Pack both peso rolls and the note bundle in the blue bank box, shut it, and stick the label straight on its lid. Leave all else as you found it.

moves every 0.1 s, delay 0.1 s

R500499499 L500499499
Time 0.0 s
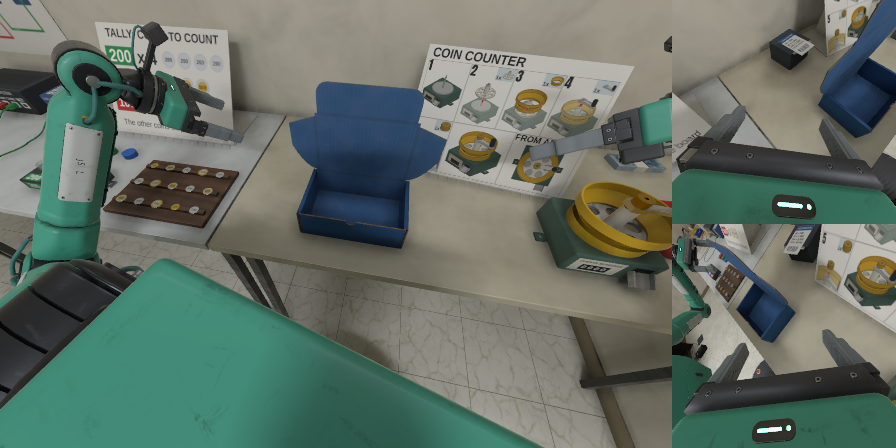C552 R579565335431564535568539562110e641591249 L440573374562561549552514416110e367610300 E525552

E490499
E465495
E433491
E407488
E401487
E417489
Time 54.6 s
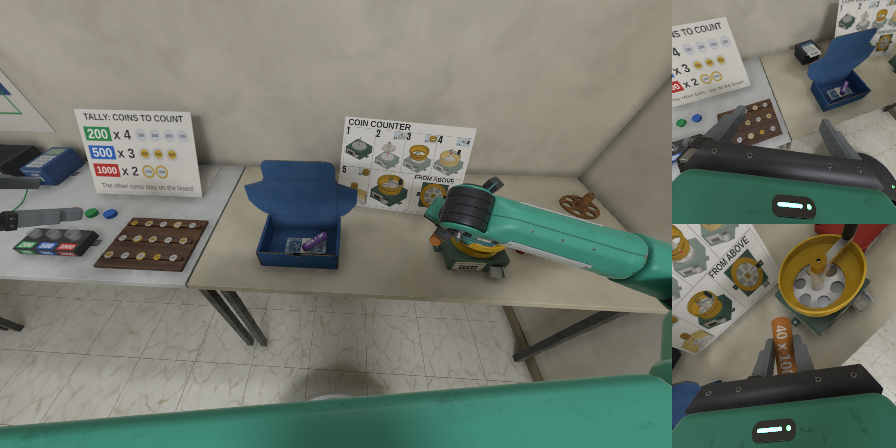C548 R563623353524581554578517440026e638589293 L377574328530561573587514452110e349611228 E496548

R442502506502483497500
R442503507502483497500
R442503507501483497500
R442503507501483496500
R443503508500483496500e459503527
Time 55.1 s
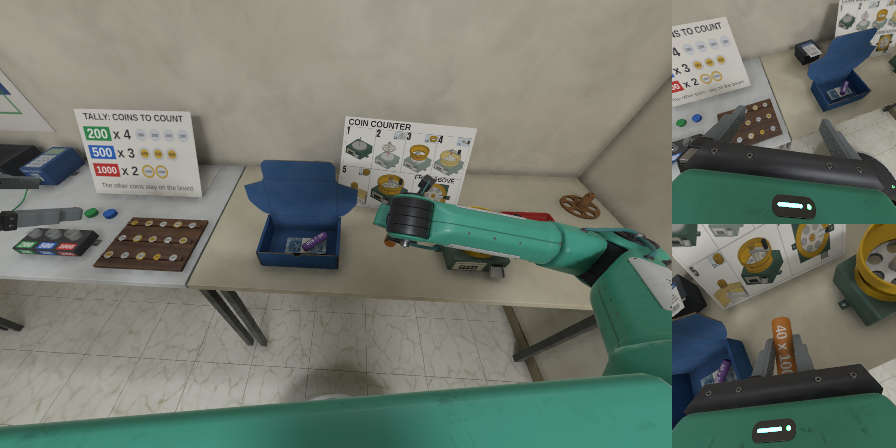C548 R532625357511578562594513468026e618595311 L377574328530561573587514452110e349611228 E496548

R443503508500483497500e459500525
R443503509500484497500e458499523
R443503510500485496500e455499522
R444503511499485496500e456498519
R444504511499485497500e456498516
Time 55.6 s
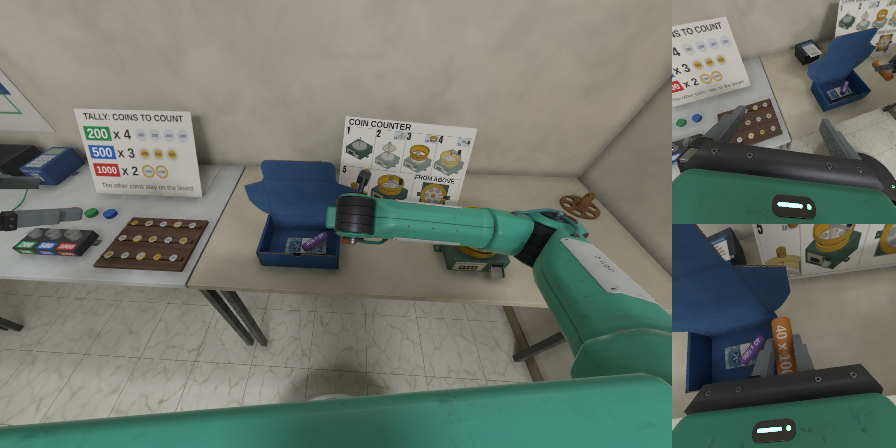C548 R502628362499578563600505496026e596596323 L377574328530561573587514452110e349611227 E496548

R445504513499487498500e456497514
R446505514500489498500
R447508515500493499500
R451513515
R465519512
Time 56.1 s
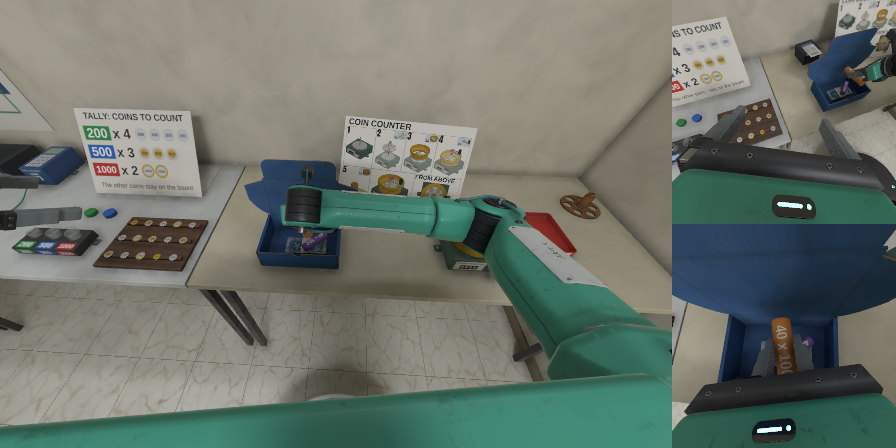C548 R473631369490579561599500517026e572595330 L377573327530561573587514452110e349610227 E496548

R481520507
R494513503
hold
hold
hold
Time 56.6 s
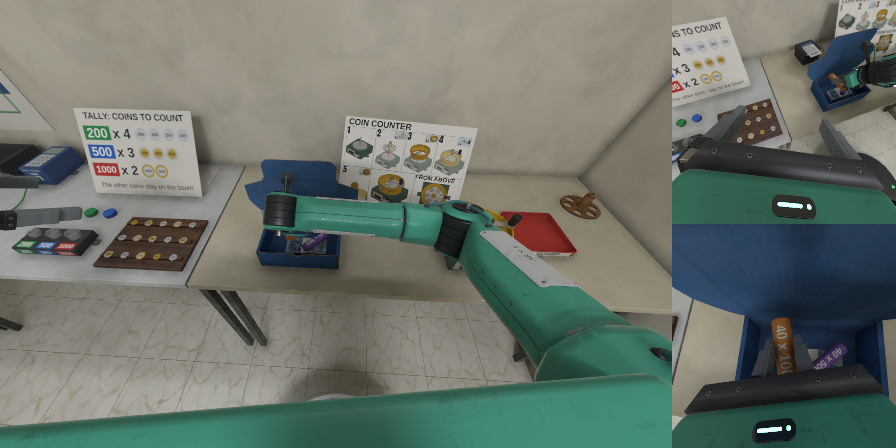C548 R462639373489579561598500517026e561598330 L377573327530561573587514452110e349610227 E496548

R501507499
R502516499
R502522499
R502523499
R501521498
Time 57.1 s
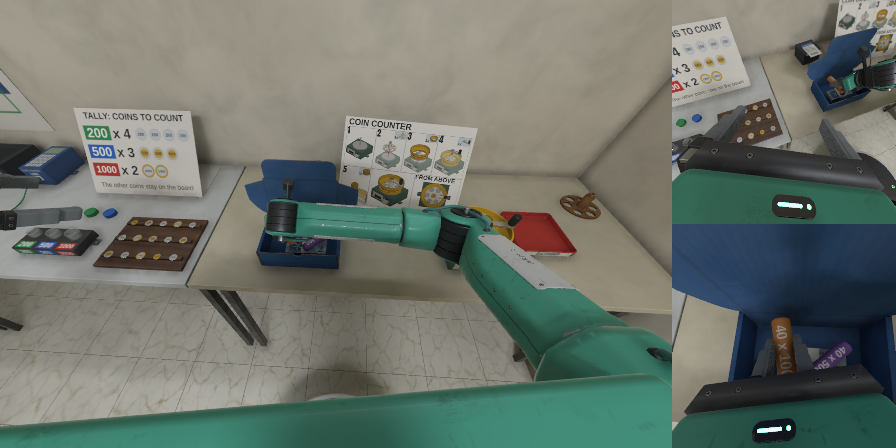C548 R462645373489579561598500517026e561601328 L377573327531561573587514452110e349610228 E496548

R501519498
R501517499e497504498
R501515499500500500513e497498501
R501508499e497496502
hold
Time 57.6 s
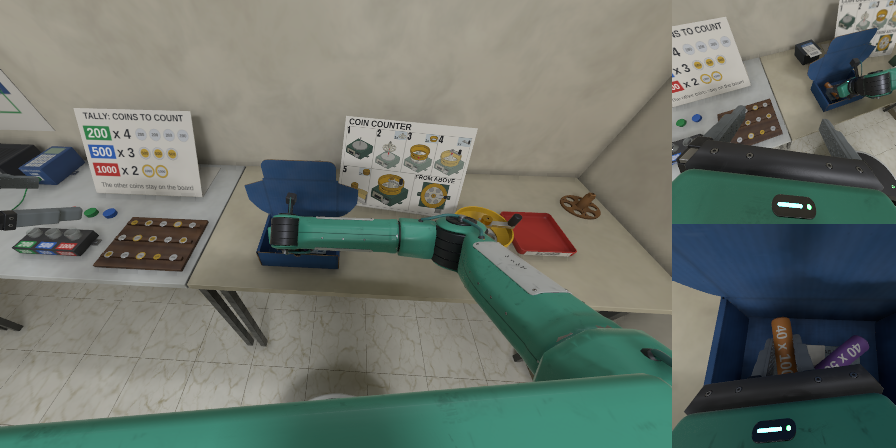C548 R462656373489579561599500517030e561604327 L377573327530561573587514452110e349611228 E496548

hold
hold
hold
R501486499 L502499498497503499500
R501472499 L504500497494507499500
R500460499500499501500 L505501496490511498500
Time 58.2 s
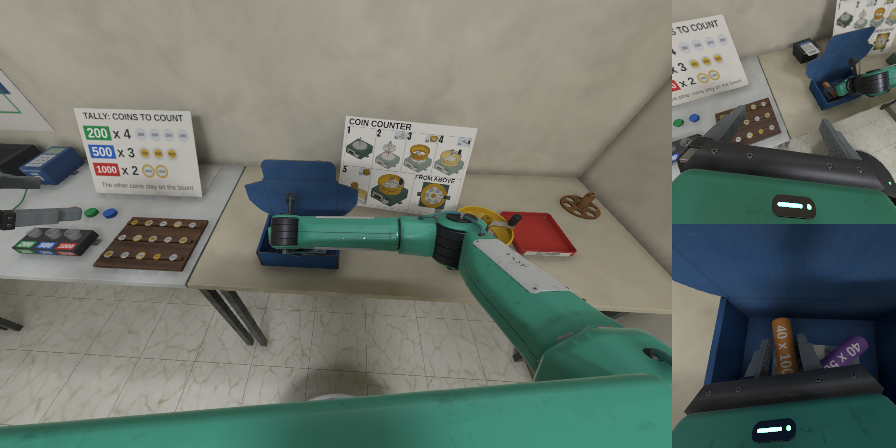C548 R462653373489579561599500517039e561603327 L377574327533563570585512449110e349610228 E496548

R500457499499498501500 L507501496488513496500
R500461499496495505500 L508501496487513495500
R499469498493491510500 L510502496486513495500
R499476497492488513500 L512502496486512494500
R499478496493488514500 L512501497486510492500
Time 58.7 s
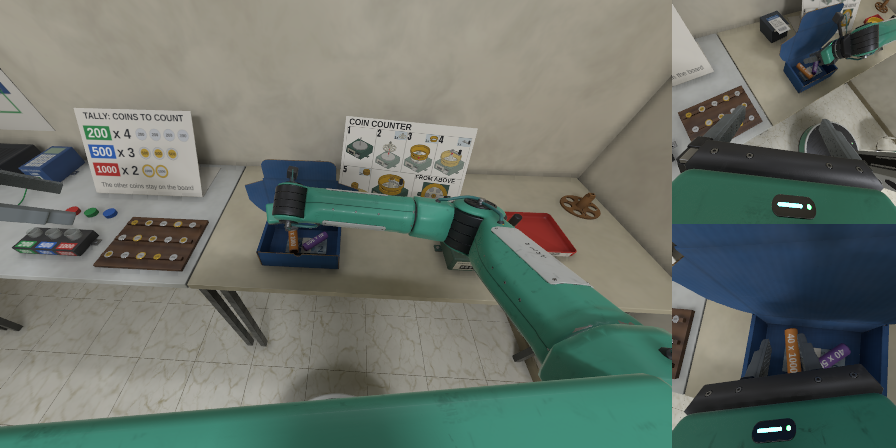C548 R461635373476581554596511526039e566596330 L381575326552573545572492431110e343597231 E496548

R500480496495488515500 L512502497485509491500
R501480497496489516500 L513502498485508490500
R503479497497490517500 L514502499486507489500
R505478497499491518500e529505491 L515501500486505487492
R507478497500492518500 L515501502487503486500
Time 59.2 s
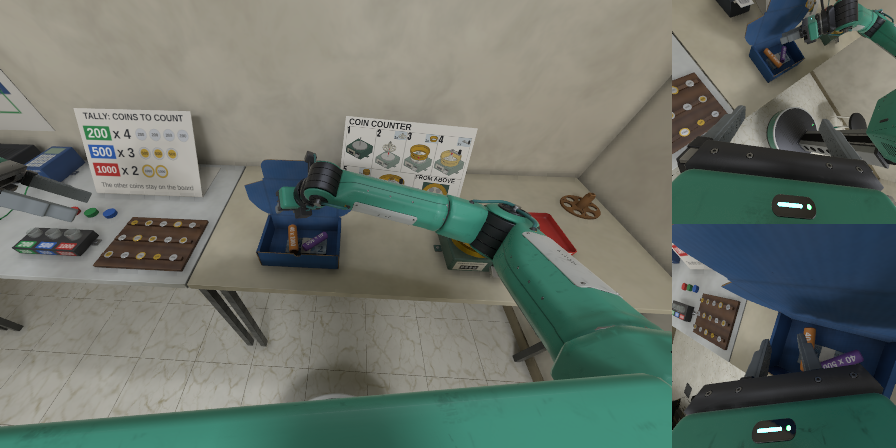C548 R461625371445574539582539542039e580597328 L387577326570570517556461427108e339585235 E496548

R507477498501492519500 L515501503487501486495
R509477498501493519500 L515501505489499485500
R511475498502494519500 L515500506489497484495
R513475499503496519500 L514500507490496483500
R514474499504497520497 L514500508492494483495
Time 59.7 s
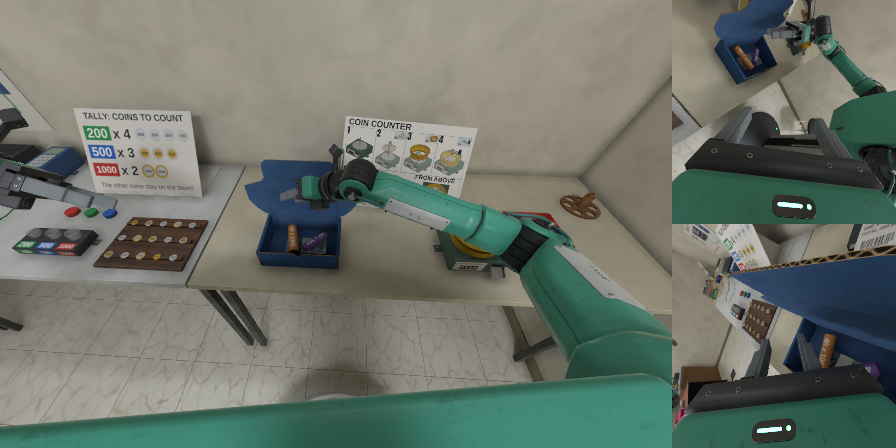C548 R466613371420550532559562552039e595602321 L394578329587550505542433439092e341591242 E496548

R516475500504498520497 L512500509493493484500
R518474501504500519500e521507484 L512499510493492484495
R519474501504501519500e520506485 L511499512494490484500
R521474502504502520500e518507484 L510499513495489484495
R523476503504504519500e517507484 L508500513496489485500
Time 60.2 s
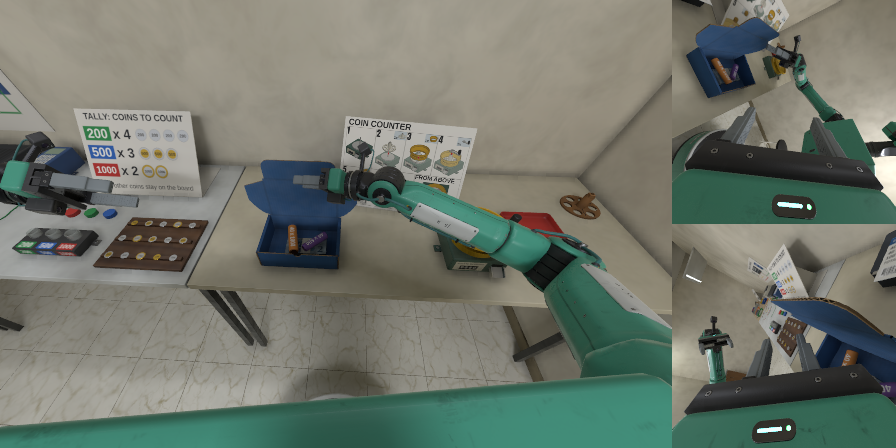C548 R474600372407517534535574557036e607606313 L400578335596523513527416453077e345600242 E496548

R524475504503505519500e512513482 L507499513496488485496
R525476504503506519500e505525478 L507500514496487485500
R526477505502507519500e499531476 L506500514497486485496
R527478506501508518500e496531476 L505500515497486486500
R529479507500509517497e493531476 L504501515497486487496
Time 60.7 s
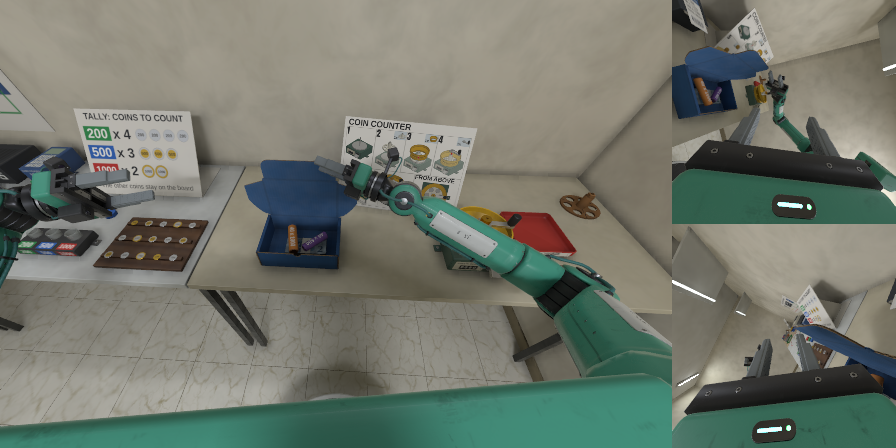C548 R487588375411485543515580558036e612615302 L402579343594498534512408464069e350611237 E496548

R530481508498511517497 L503501515497486487500
R530483508497511517500 L503501515497485487496
R530484509496511516500e506504491 L502501516496485488500
R530489510494512515500 L501502516496485488496
R531490512493513514500 L501503516496484488500
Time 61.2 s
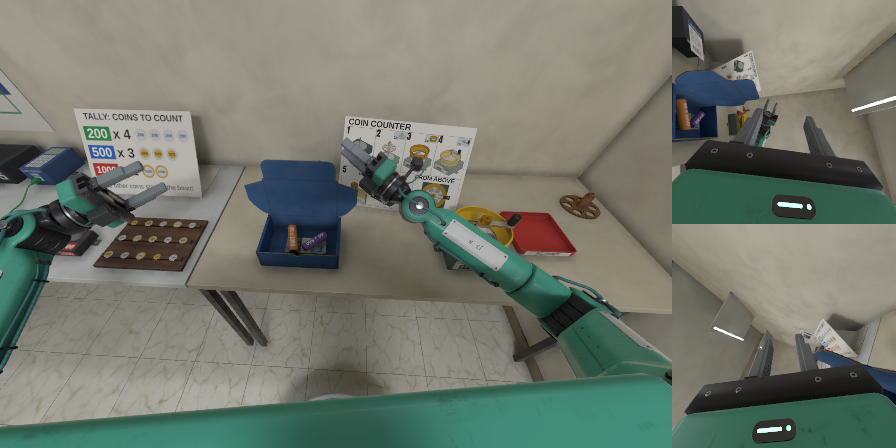C548 R502579380429464560501585552033e614622294 L403580352580481558499404471057e356621232 E496548

R529495511492512513500 L501504515495484488496
R527497511490511512500 L500504515495484489500
R527500512488511511500 L500505515494484490496
R525502511487511510500 L500505515494485490500
R522506510486511509497 L499505515493485490496
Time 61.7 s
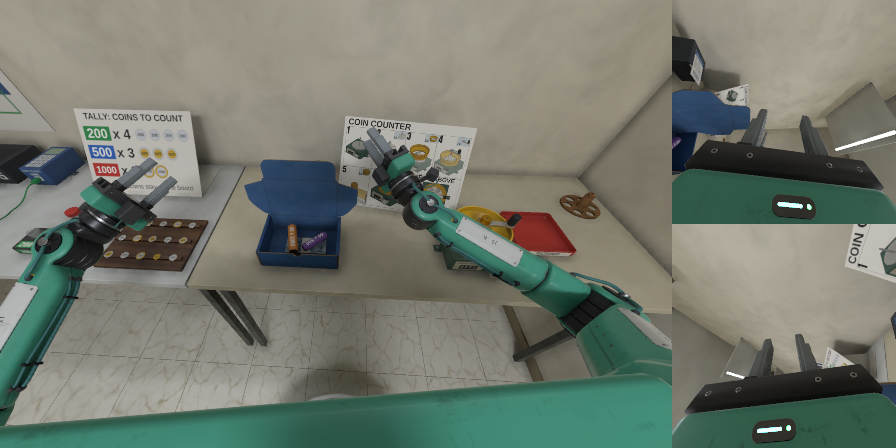C548 R517578387452464580491593536033e620617293 L403582360555474579486403478049e360626229 E496548

R520508510485509507500 L500507516492485490500
R518509509484508507500 L500507515491486490496
R517511508483507506500e505485507 L500509515490486490500
R514513507482507506500e505484508 L500509515490486490496
R512514506481505505500e504484508 L500511515488487491500
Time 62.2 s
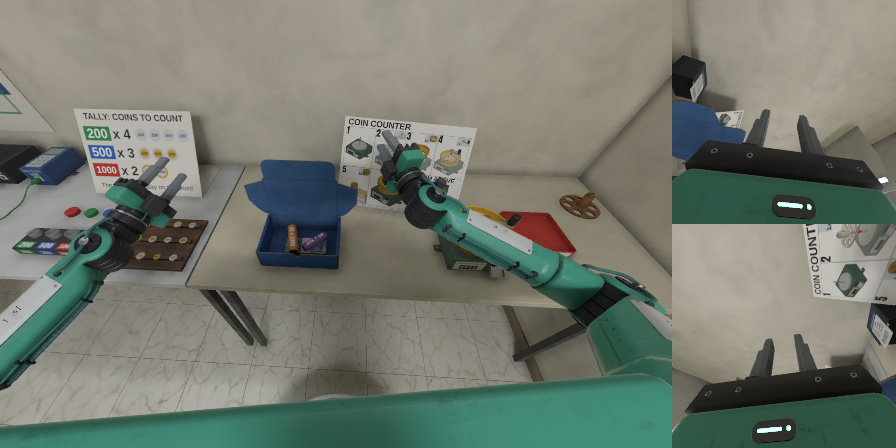C548 R526584393468484594483598511030e623612295 L403587369528479594473405487037e351614232 E496548

R509516505481504505500e503487508 L501512514487488491496
R508516503481503504500 L502512514486489492500
R506516502481502503500 L503513514485490492500
R505516501481501503500 L504512514484492492500
R503516500480500503500 L506513513483493492500
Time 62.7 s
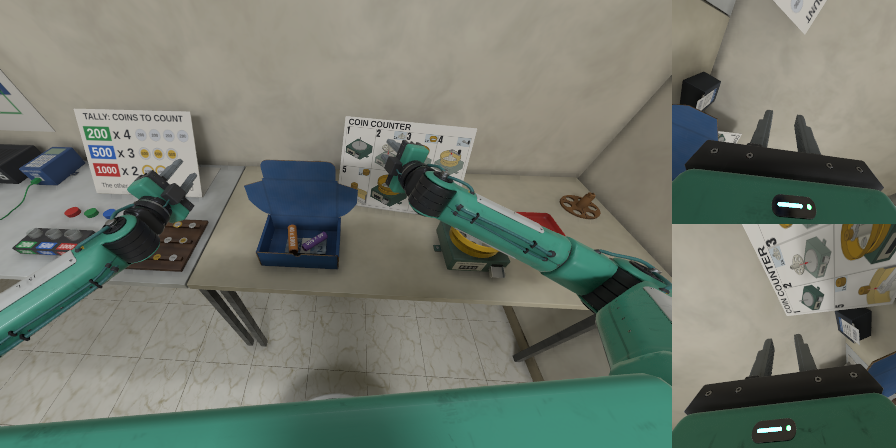C548 R530592395474515595476595478030e625604299 L403594377506500600459409503033e346601246 E496548

R501516498480499503500 L507513512483495492500
R499515497480499503500 L508514511482496492497
R498515495481498503500 L509513511482498493500
R497515494481497503500 L510512510481500493500
R496515494481496503500 L511512509481502493500
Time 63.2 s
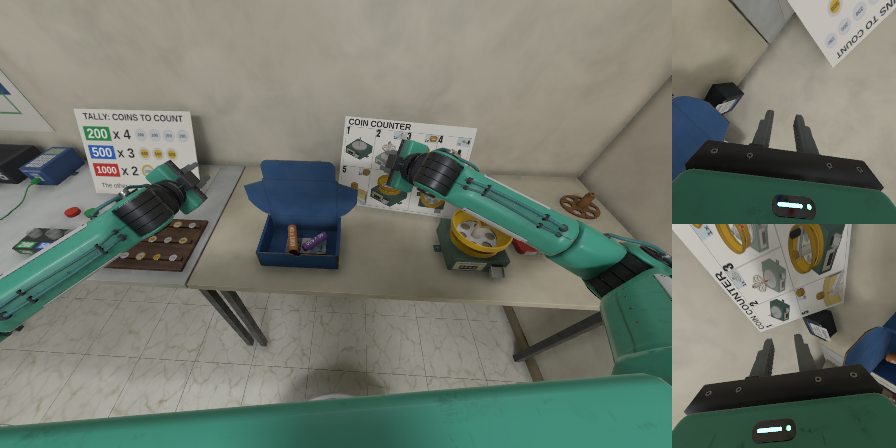C548 R530601394471546584472580447030e625598303 L406601384501531595445421526030e348598259 E496548

R495514493481495503500 L512512508482504493500
R494512492481494503500 L511511507482506494500
R493511491481494503500 L512510506482507494500
R493511491481494503500 L512509505483509495500
R493511491482493504500 L512509504484510495500
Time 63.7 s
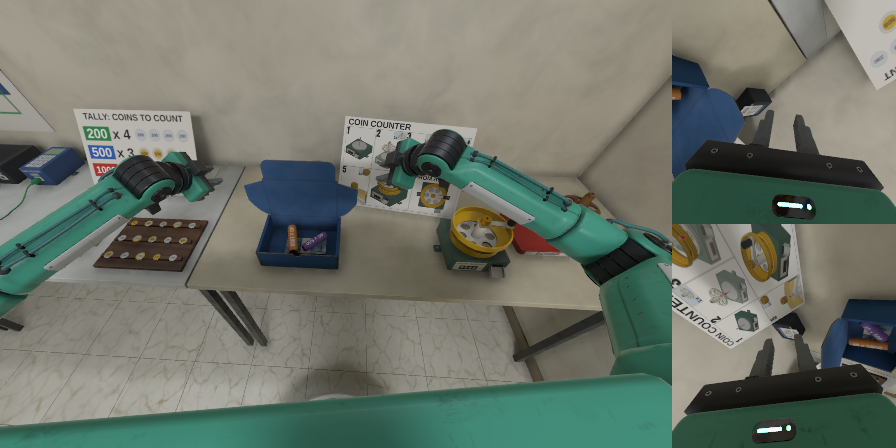C548 R526608390461569561475555421030e624593306 L412608388514559580440441554030e351593270 E496548

R493509491482493504500 L512507503484511496500
R493508490482493504500 L512506502485512496500
R492507490482492504500 L512505501486513496500
R492506490483492505500 L511506500486514496500
R492505491483492505500 L511504499487515496500
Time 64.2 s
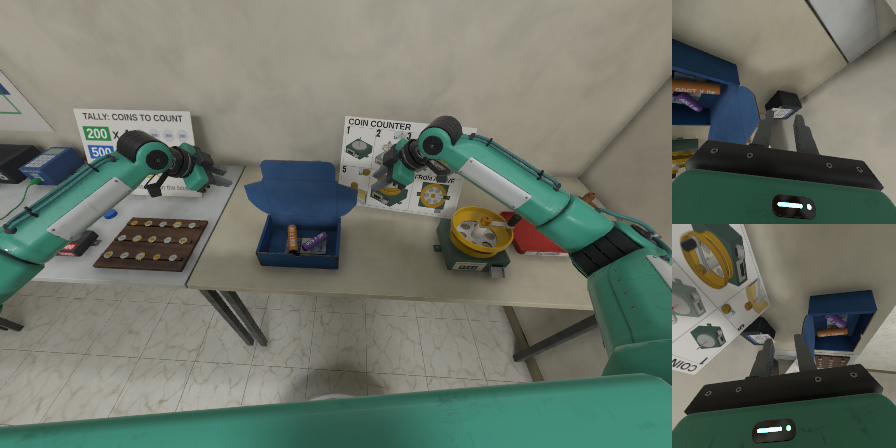C548 R522613386449581530484525405030e620592310 L418612390534575556451463579030e355590279 E496548

R493505491484492505500 L510504498488515497500
R495504493487493504500 L509503498489516497500
R497502495490495503500 L508503497489516497500
R498500497494498502500 L508502497490516497500
L507502496491517498500
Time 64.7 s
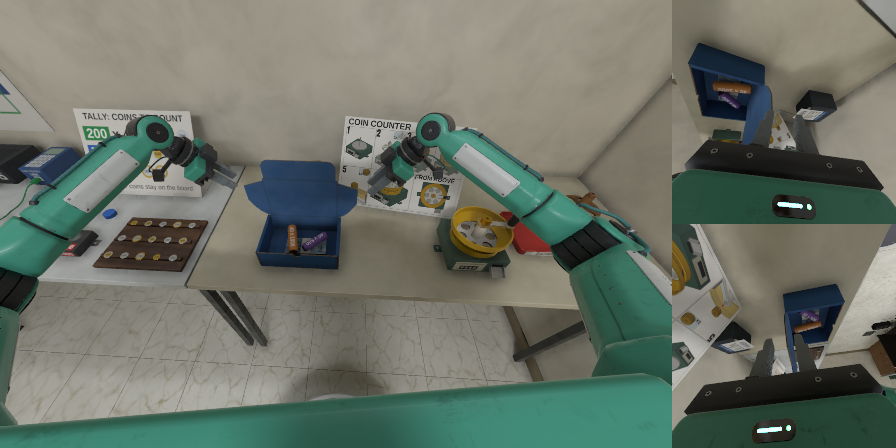C548 R519615383441581504494501400030e614594313 L423614390552581527475484596030e362590289 E496548

R500500498500500500500 L506502495491517498500
L505501495492517498500
R501499499 L504501496493514498500
L503500497495510499500
L501500497498506500500
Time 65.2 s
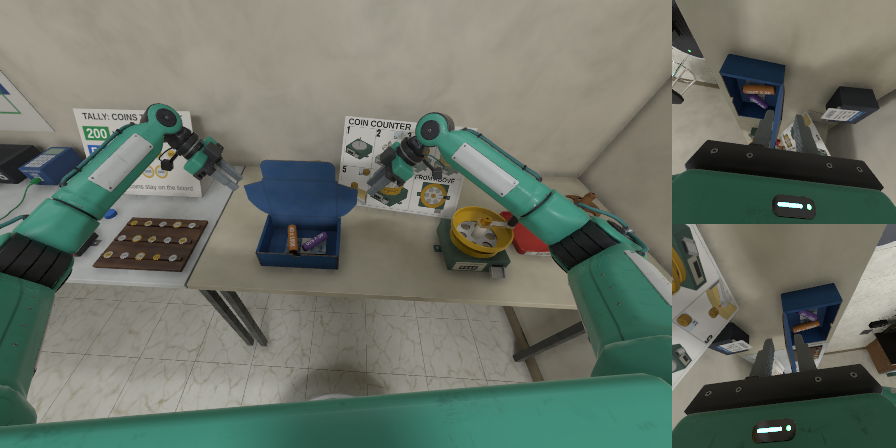C548 R519616382441581503494500400030e614594314 L426615388559581499503499600030e371588299 E496548

hold
L500499498500500500500
L500499499
hold
hold
hold
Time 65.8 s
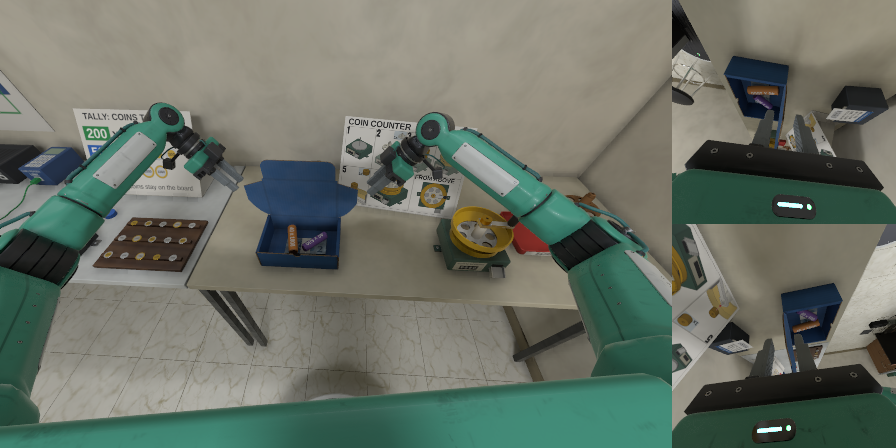C548 R519616382441581503494500400030e614594314 L426616388559581496506500600030e372588300 E496548

R499500499 L500498498
hold
hold
L501499499
hold
R497503499 L503502499
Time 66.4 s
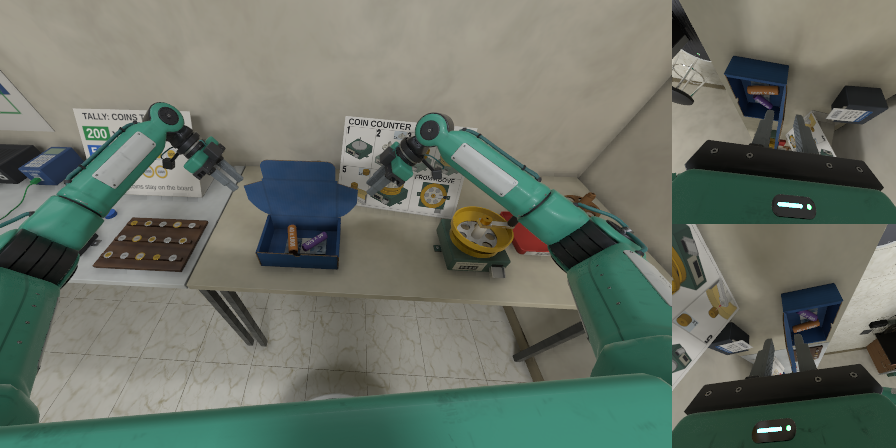C548 R519616382441581503494500400030e614594314 L426615388559581496506500600030e372588300 E496548

R491510499 L507509499
R484517500 L512515498
R481521501 L515519498
R481521501e485507506 L515519498499500500500
R483519501500500500500 L513516499
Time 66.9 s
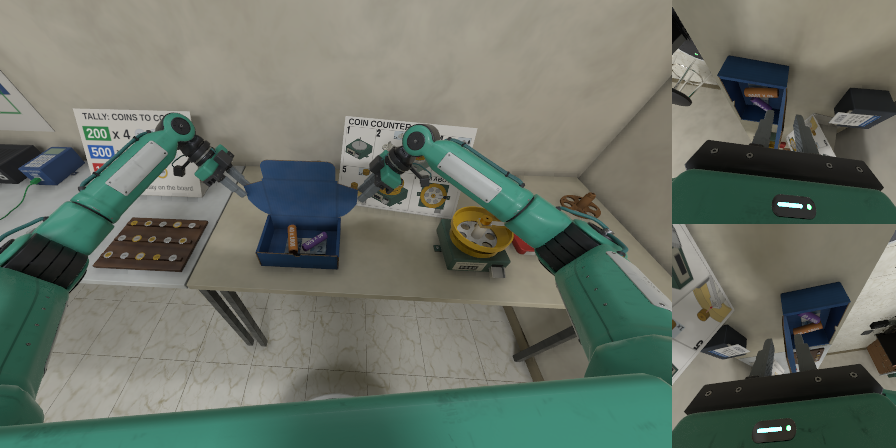C548 R512624383441581503494500400030e610597315 L431622387559581496506500600030e374591300 E496548

R488513500 L509511499
R495507499
R499500499500500500500
hold
R500498499500500500470 L501499499500500500470
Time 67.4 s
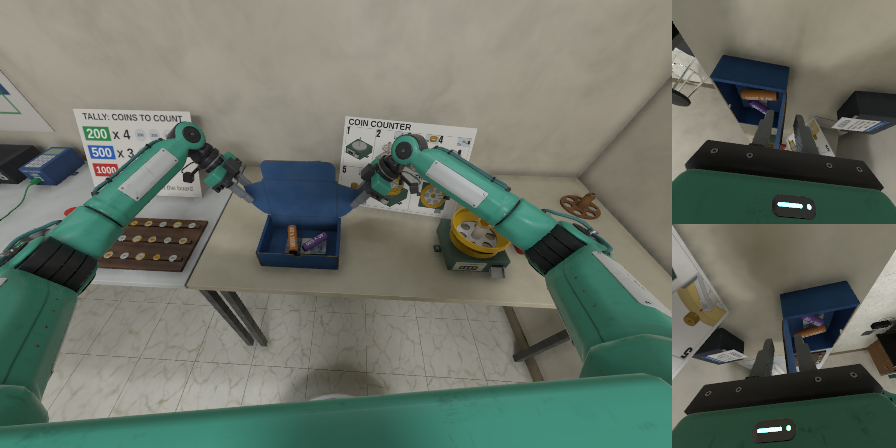C548 R508629383441581503494499400030e606599316 L434627388559581496506501600030e376594301 E496548

L501499499
hold
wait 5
L500498498
hold
hold
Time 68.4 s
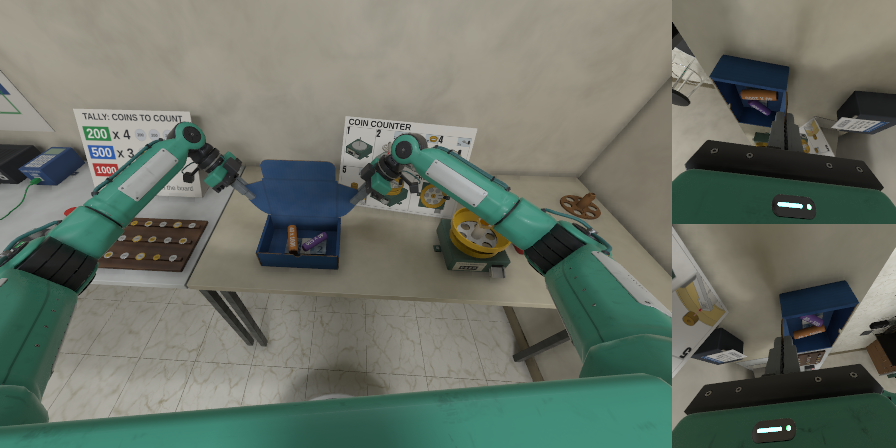C548 R508629383441581502495499400002e606599316 L434627388559581496506501600002e376594301 E496548

L501498498
hold
L501498498500500500500
R500499498501504500500 L501498497501496500500
R500499496501508500500 L501498495501492500500
R499499493502513500500 L501498492501488500500e486502487
R499500491502517500500 L501498491502485500500
R498500491502519500500 L502498490502482500500
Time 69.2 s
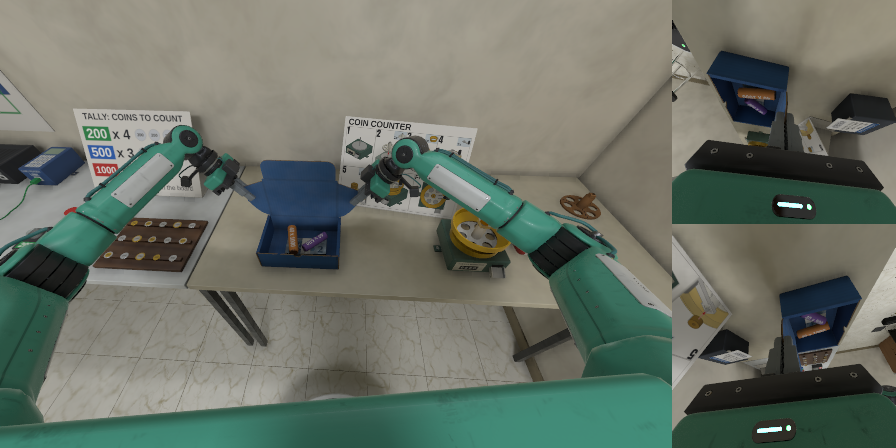C548 R508629382442581509484500401002e609600314 L434627386559581503495500600002e372595297 E496548

R498500491502518500500 L503499490502482500500
R497500491502518500500 L503499490502482499500
R496500491502518500500 L504499490502482499500
R496501491503518500500 L504499490502482499500
R495501491503518500500 L505499490502482499500
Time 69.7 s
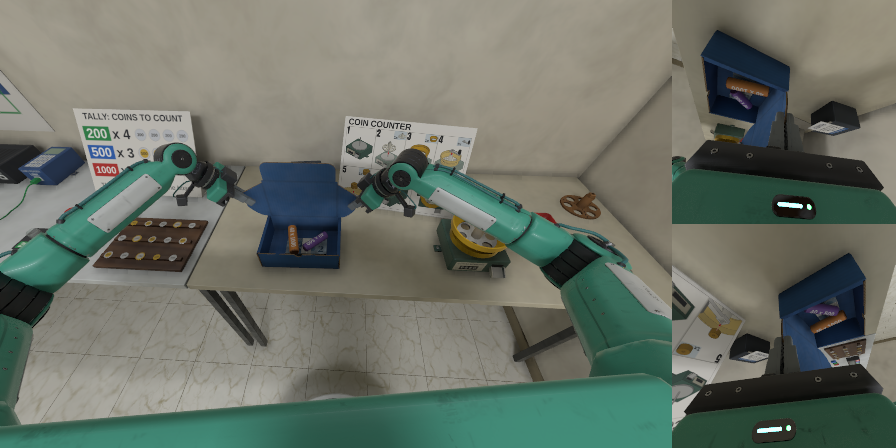C548 R507629378448580531453504412002e613602310 L435627382555580525463496593002e363597286 E496548

R495501492503518501500 L506500490503482499500
R495501492504517501500 L506500491503483498500
R494502492504517501500e489511501 L507500491504483498500
R493502492504517501500 L507500491504483498500
R493502492505517501500 L507501491504483497500e498505492
